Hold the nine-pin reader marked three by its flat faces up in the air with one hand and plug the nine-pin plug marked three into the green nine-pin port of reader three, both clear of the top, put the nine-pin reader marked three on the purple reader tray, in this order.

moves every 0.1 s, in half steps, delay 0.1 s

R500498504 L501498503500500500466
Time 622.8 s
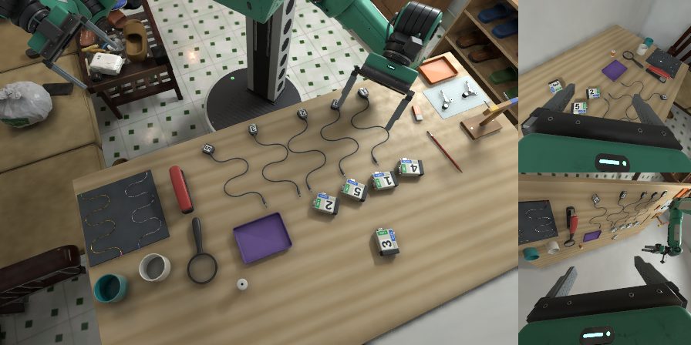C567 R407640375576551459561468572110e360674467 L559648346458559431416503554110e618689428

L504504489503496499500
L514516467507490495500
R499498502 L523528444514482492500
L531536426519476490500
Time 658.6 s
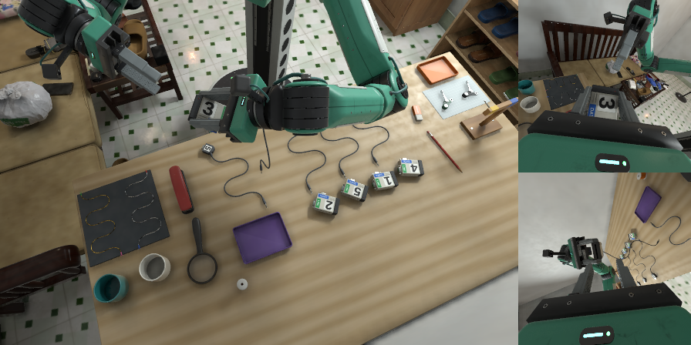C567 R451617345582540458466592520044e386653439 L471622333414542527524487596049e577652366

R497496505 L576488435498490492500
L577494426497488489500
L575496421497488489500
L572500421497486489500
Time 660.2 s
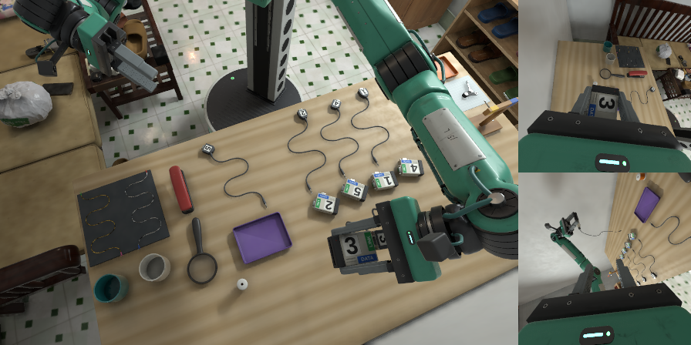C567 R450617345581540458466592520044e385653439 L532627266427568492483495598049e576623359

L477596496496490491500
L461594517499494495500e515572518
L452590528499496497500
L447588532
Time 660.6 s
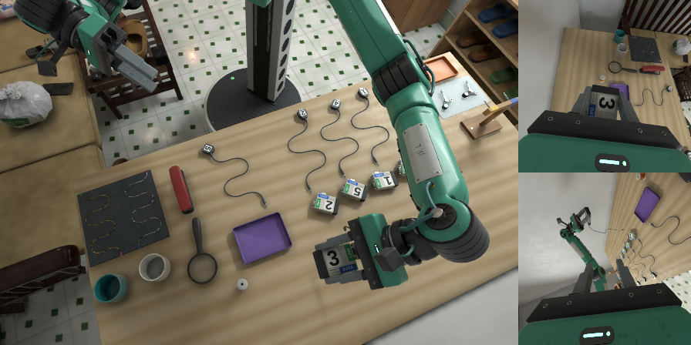C567 R450617345581540458466592520044e385653439 L527647265432572486477498597049e578632361

L447588532498498499500
L450588531
L450588531499498497500
L450588531
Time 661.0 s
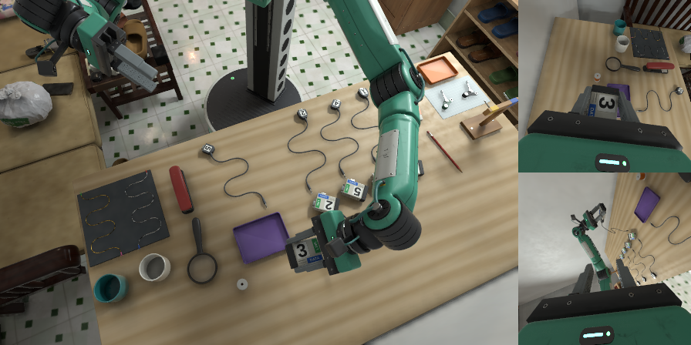C567 R450617346582540458466592520044e385653439 L516667271433572484476499597049e583645366

L448588530501498498500
L448588530499498497500
L450588531499498497500
L450588531498496499500
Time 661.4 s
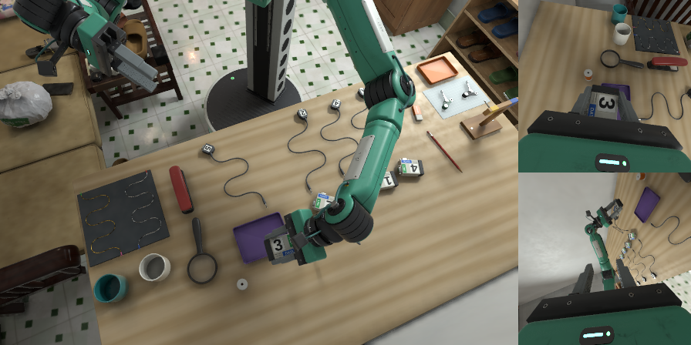C567 R450617345582540458466592520044e385653439 L505687277434574483474499597049e583654370

L453586531
L456576528499498497500
L467560522
L471544518
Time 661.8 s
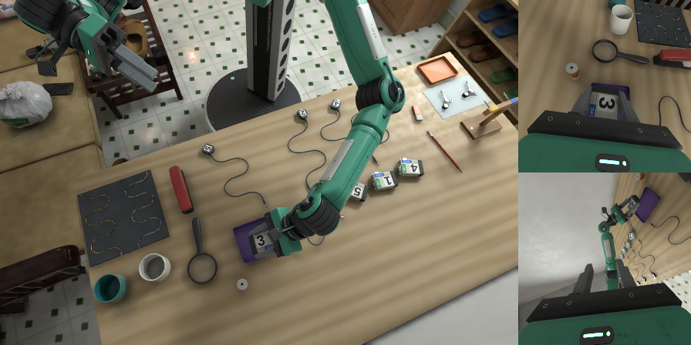C567 R450617345581540458466592520044e385653439 L496704283435574482473500596049e581662373

L483528513
hold
L499498502500498500500
hold
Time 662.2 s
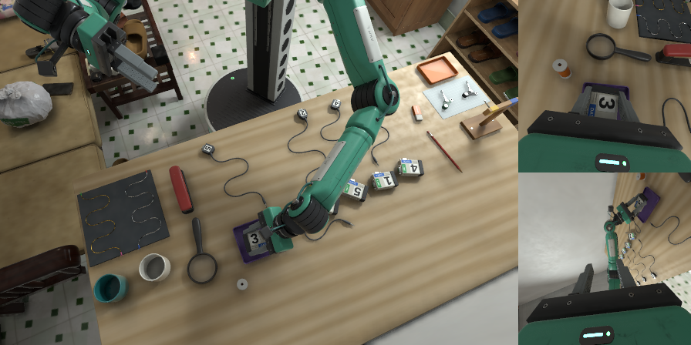C567 R450617345581540458466592520044e385653439 L493710285436574482472500596049e579665374

hold
hold
hold
hold
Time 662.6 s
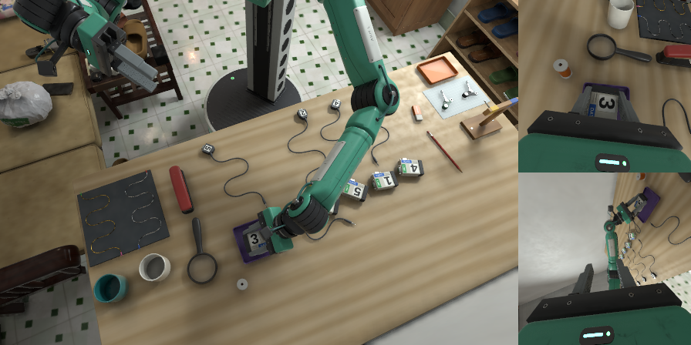C567 R450617346581540458466592520044e385653439 L493710284436574481472500596049e579665374

hold
L496514507500502500500
L492530509497502501500
L494534510
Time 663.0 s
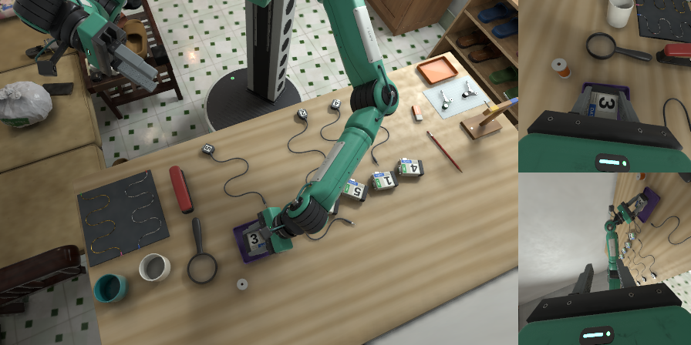C567 R450617346581540458466592520044e385653439 L492712285435574482473500596049e578665374

L499526506
L500516504
L498510503
L499504502
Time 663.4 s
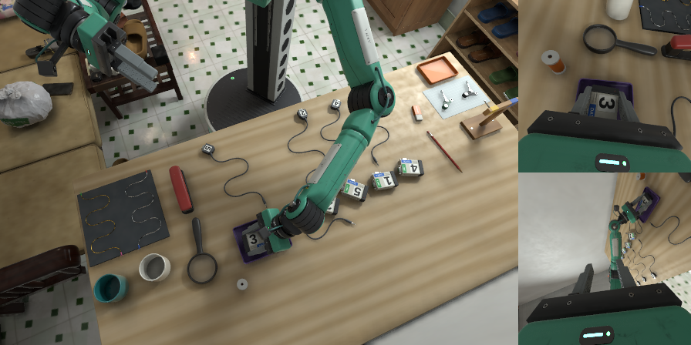C567 R450617346581540458466592520044e385653439 L492718286435574481473501596049e577668375

hold
hold
L499500502500500500515
hold
hold
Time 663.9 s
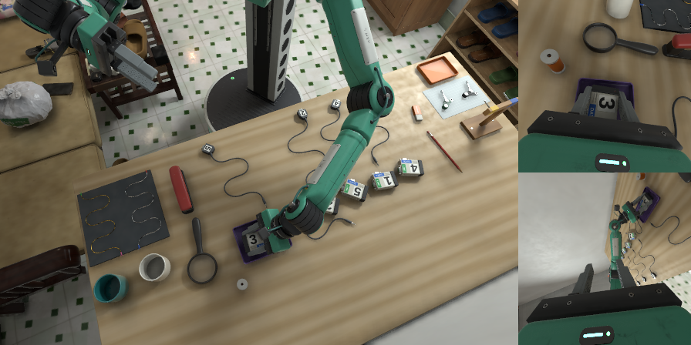C567 R450617346581540458466592520044e385653439 L492718285436574481473500596055e577668375

hold
hold
hold
L502486504e495504501
L507470504
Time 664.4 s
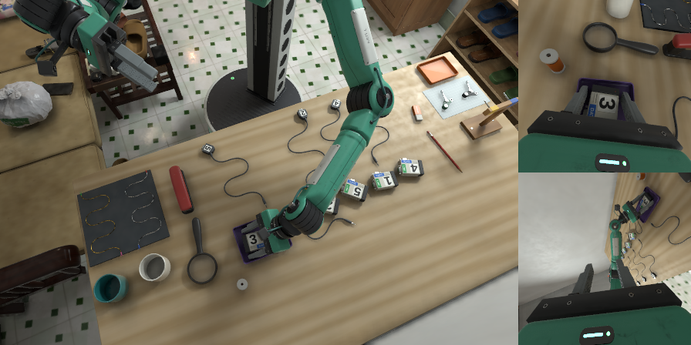C567 R450617346581540458466592520044e385653439 L492718285435574481473500596064e577668375

L512452507
L518436508
L524424511
L526418510
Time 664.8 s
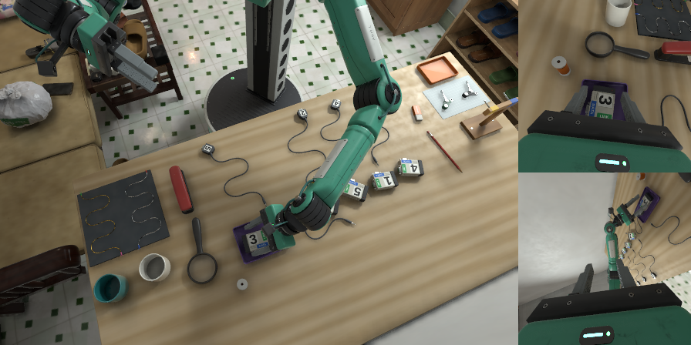C567 R450617346582540458466592520044e385653439 L495708286436574481472500596064e581665375

L528418511
L529420510
L525430509
L518442508
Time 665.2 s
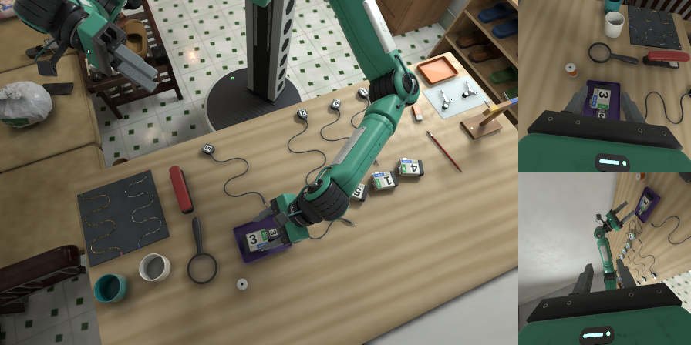C567 R450617346582540458466592520044e385653439 L501691288436574481472500596064e589658375

L512464507
L504484505
L500494504
hold
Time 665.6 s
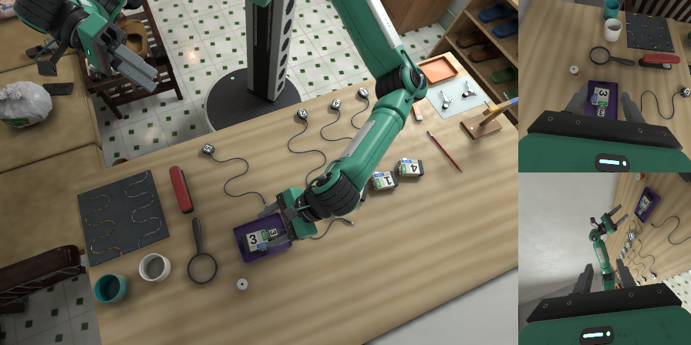C567 R450617346581540458466592520044e385653439 L503685289435574481472500596064e592654376

hold
hold
L499498502
hold
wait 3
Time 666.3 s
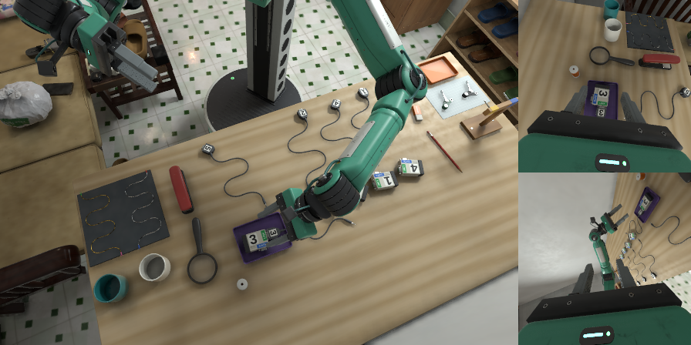C567 R450617345581540458466592520044e385653439 L503685289435574481472500596064e592654376

hold
hold
hold
hold
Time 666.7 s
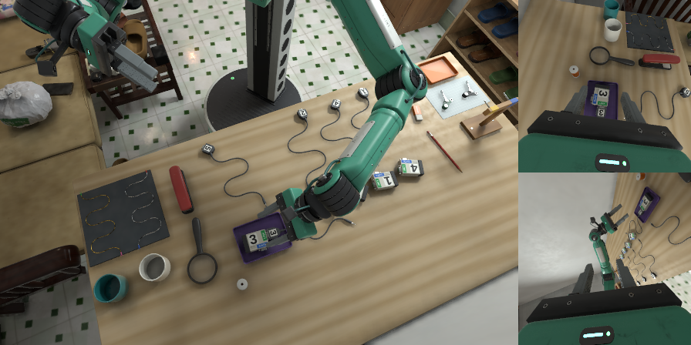C567 R450617346581540458466592520044e385653439 L503685289435574481472500596064e592654376

hold
hold
hold
hold
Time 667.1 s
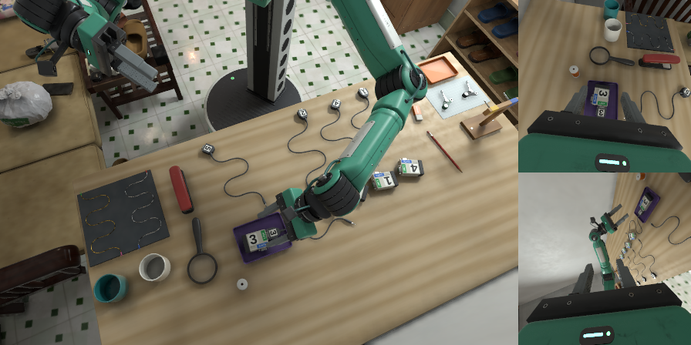C567 R450617346581540458466592520044e385653439 L503685289435574481472500596064e592654376

done
